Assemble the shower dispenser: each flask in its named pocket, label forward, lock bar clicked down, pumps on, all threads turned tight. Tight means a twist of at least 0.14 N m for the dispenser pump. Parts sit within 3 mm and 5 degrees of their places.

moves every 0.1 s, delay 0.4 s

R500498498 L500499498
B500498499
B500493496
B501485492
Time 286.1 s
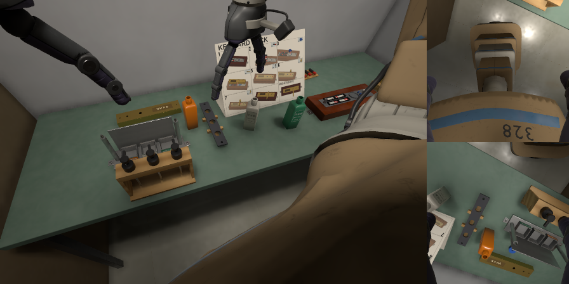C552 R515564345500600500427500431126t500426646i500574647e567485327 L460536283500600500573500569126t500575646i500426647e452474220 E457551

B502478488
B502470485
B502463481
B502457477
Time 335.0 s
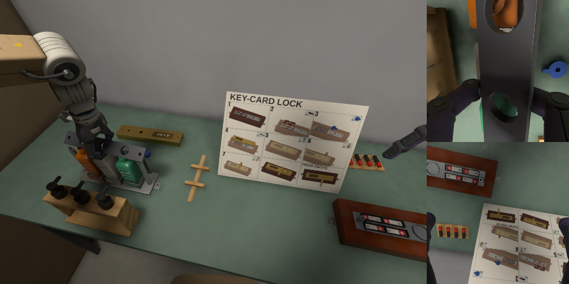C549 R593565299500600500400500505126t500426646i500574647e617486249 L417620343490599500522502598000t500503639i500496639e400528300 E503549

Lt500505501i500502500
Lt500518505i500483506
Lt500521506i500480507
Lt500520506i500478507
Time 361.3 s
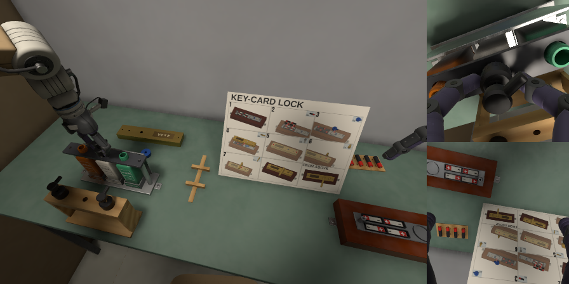C549 R594565299500600500400500505126t500426646i500574647e618486249 L416615342502600499587498451035t500525646i500474646e395521296 E503549

L500498499500453500500
L500498498500442500500
L500498498500439500500
L500499498500438500500
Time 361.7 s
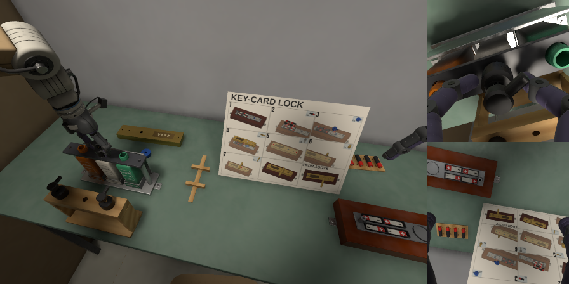C549 R594565299500600500400500505126t500426646i500574647e618486249 L416616342502600499590498456040t500529646i500472646e395521296 E503549

L500499499500438501500
L500499499500438501500e503506503
L501499499500439500500e505500503
L500498499500439500500
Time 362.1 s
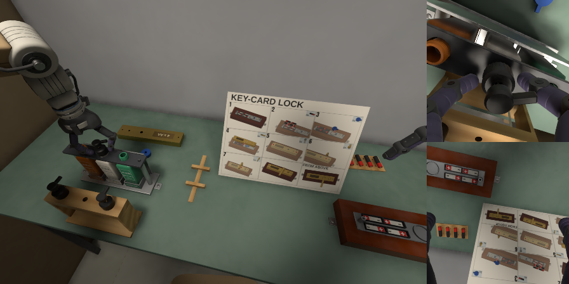C549 R594565299500600500400500505126t500426646i500574647e618486249 L416615342502600501594498534040t500529646i500472646e393525295 E503549

L500498499500439500500e505499503
L500499498500439499500
L500498499500439499500e504498502
L499499498499439500500e506498503
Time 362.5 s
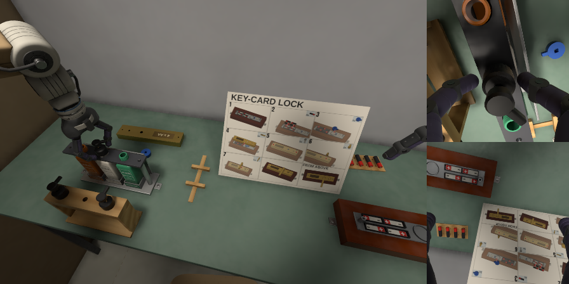C549 R594565299500600500400500505126t500426646i500574647e618486249 L416615342500600502533498594040t500529646i500472646e393527295 E503549

L500498499500439500500e506498503
L501498499500439500500
L500498499500438499500e505500503
L500499499500440499500e504498502
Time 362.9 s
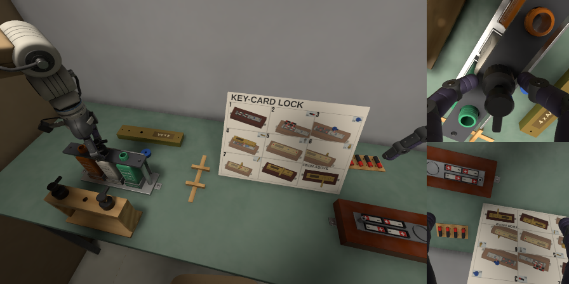C549 R594565299500600500400500505126t500426646i500574647e618486249 L416615342499600501450499586040t500529646i500472646e393527296 E503549

L500499499500439500500
L500499498500438500500e503502502
L500499499500439499500
L500498499501439499500e502499501
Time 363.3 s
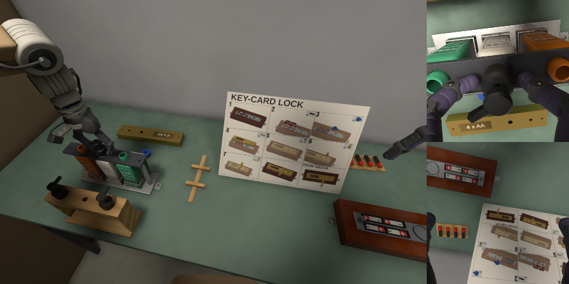C549 R594565299500600500400500505126t500426646i500574647e618486249 L416615342499600500402499518040t500529646i500472646e394527296 E503549

L500499498500439500500
L500498498500439500500e502498501
L500499498501438500500
L500498499501439500500
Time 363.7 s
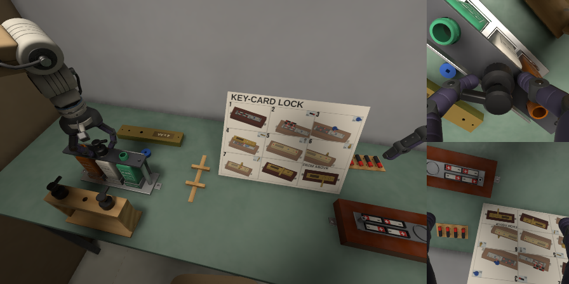C549 R593565299500600500400500505126t500426646i500574647e618486249 L416615342500600500423500436040t500529646i500472646e394527296 E503549

L500499499500443500500e501503501
L500499499500464499500
L500498499500485500500
hold
